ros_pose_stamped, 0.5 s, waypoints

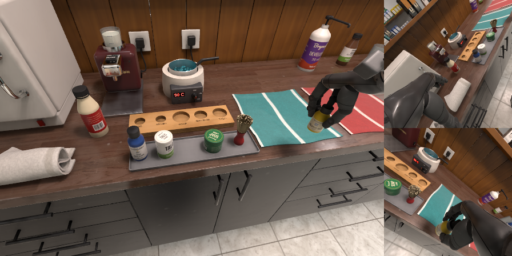R 377 -381 1063, 0 0 -100, 100 -3 0, 24, tips 16 24 124, 24 63 126, 6 64 125, -10 43 56, -22 42 50. L 352 336 1154, 0 0 -100, -88 47 0, 96, tips 15 12 123, 21 -106 124, 4 -106 125, -13 -107 122, -28 -104 102. Base. Head -11 39. Camera 118 -17 1333, 70 -15 -69, -20 -98 2
right_pose: {position: {x: 0.3770, y: -0.3809, z: 1.0629}, orientation: {x: -0.719, y: -0.695, z: 0.002, w: 0.000}}
right_gripper: {position: 0.0244}
right_thumb: {thumb_x: 0.0155, thumb_y: 0.0245, thumb_z: 0.1245}
right_index: {index_x: 0.0243, index_y: 0.0633, index_z: 0.1255}
right_middle: {middle_x: 0.0059, middle_y: 0.0645, middle_z: 0.1254}
right_ring: {ring_x: -0.0099, ring_y: 0.0431, ring_z: 0.0557}
right_little: {little_x: -0.0221, little_y: 0.0421, little_z: 0.0505}
left_pose: {position: {x: 0.3515, y: 0.3357, z: 1.1542}, orientation: {x: 0.515, y: -0.857, z: -0.001, w: 0.001}}
left_gripper: {position: 0.0960}
left_thumb: {thumb_x: 0.0151, thumb_y: 0.0120, thumb_z: 0.1231}
left_index: {index_x: 0.0211, index_y: -0.1057, index_z: 0.1242}
left_middle: {middle_x: 0.0040, middle_y: -0.1062, middle_z: 0.1253}
left_ring: {ring_x: -0.0125, ring_y: -0.1069, ring_z: 0.1215}
left_little: {little_x: -0.0281, little_y: -0.1044, little_z: 0.1022}
base: {forward: 0.0000, left: 0.0000, turn_left: 0.000}
head: {pan: -0.200, tilt: 0.681}

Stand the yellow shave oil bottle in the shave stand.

right_pose: {position: {x: 0.3788, y: -0.3719, z: 1.0627}, orientation: {x: -0.705, y: -0.709, z: -0.001, w: 0.002}}
right_gripper: {position: 0.0095}
right_thumb: {thumb_x: 0.0173, thumb_y: 0.0399, thumb_z: 0.1211}
right_index: {index_x: 0.0231, index_y: 0.0561, index_z: 0.1235}
right_middle: {middle_x: 0.0064, middle_y: 0.0584, middle_z: 0.1234}
right_ring: {ring_x: -0.0100, ring_y: 0.0433, ring_z: 0.0556}
right_little: {little_x: -0.0217, little_y: 0.0421, little_z: 0.0504}
left_pose: {position: {x: 0.3516, y: 0.3359, z: 1.1537}, orientation: {x: 0.516, y: -0.857, z: -0.001, w: 0.002}}
